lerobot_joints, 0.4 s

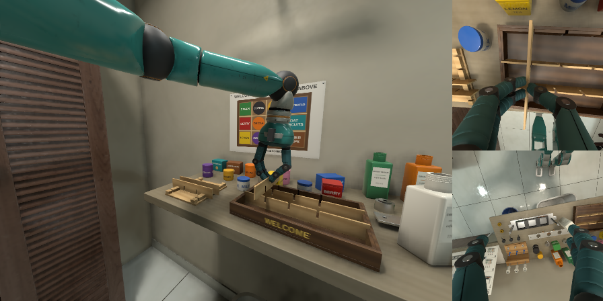R joints 136 69 -92 67 118 -115 -61, 476 -305 427, 0 1 -100, 0 100 1, 126, tips 0 -75 146, 12 74 147, -12 74 147. L joints 101 54 -87 76 -82 85 -43, 564 227 89, -1 9 -100, 8 -99 -10, 0, tips 0 7 145, 12 -8 146, -12 -8 146. Torso joints 469. Base. Head 40 8. Camera 178 60 220, 76 64 -14, 64 -77 0
{"right_j1.pos": 136.4, "right_j2.pos": 69.5, "right_j3.pos": -91.6, "right_j4.pos": 66.9, "right_j5.pos": 118.1, "right_j6.pos": -114.9, "right_j7.pos": -60.5, "right_grip.pos": 100, "right_thumb_x.pos": 0.0, "right_thumb_y.pos": -74.9, "right_thumb_z.pos": 145.6, "right_index_x.pos": 11.5, "right_index_y.pos": 73.6, "right_index_z.pos": 146.7, "right_middle_x.pos": -11.5, "right_middle_y.pos": 73.6, "right_middle_z.pos": 146.7, "left_j1.pos": 100.6, "left_j2.pos": 53.5, "left_j3.pos": -87.5, "left_j4.pos": 75.8, "left_j5.pos": -82.3, "left_j6.pos": 84.6, "left_j7.pos": -43.2, "left_grip.pos": 0, "left_thumb_x.pos": 0.0, "left_thumb_y.pos": 6.5, "left_thumb_z.pos": 144.7, "left_index_x.pos": 11.5, "left_index_y.pos": -8.0, "left_index_z.pos": 145.9, "left_middle_x.pos": -11.5, "left_middle_y.pos": -8.1, "left_middle_z.pos": 145.8, "t1.pos": 469.3, "forward.pos": 0.0, "left.pos": 0.0, "turn_left.pos": 0.0, "pan.pos": 40.1, "tilt.pos": 8.1}

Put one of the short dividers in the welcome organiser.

{"right_j1.pos": 136.4, "right_j2.pos": 69.5, "right_j3.pos": -91.6, "right_j4.pos": 66.9, "right_j5.pos": 118.2, "right_j6.pos": -114.9, "right_j7.pos": -60.5, "right_grip.pos": 100, "right_thumb_x.pos": 0.0, "right_thumb_y.pos": -74.9, "right_thumb_z.pos": 145.6, "right_index_x.pos": 11.5, "right_index_y.pos": 73.6, "right_index_z.pos": 146.8, "right_middle_x.pos": -11.5, "right_middle_y.pos": 73.6, "right_middle_z.pos": 146.8, "left_j1.pos": 99.8, "left_j2.pos": 52.2, "left_j3.pos": -88.2, "left_j4.pos": 75.3, "left_j5.pos": -83.6, "left_j6.pos": 83.8, "left_j7.pos": -42.4, "left_grip.pos": 0, "left_thumb_x.pos": 0.0, "left_thumb_y.pos": -22.6, "left_thumb_z.pos": 125.0, "left_index_x.pos": 11.5, "left_index_y.pos": 15.2, "left_index_z.pos": 132.9, "left_middle_x.pos": -11.5, "left_middle_y.pos": 14.9, "left_middle_z.pos": 133.8, "t1.pos": 469.3, "forward.pos": -0.1, "left.pos": 0.2, "turn_left.pos": 0.0, "pan.pos": 40.1, "tilt.pos": 8.1}
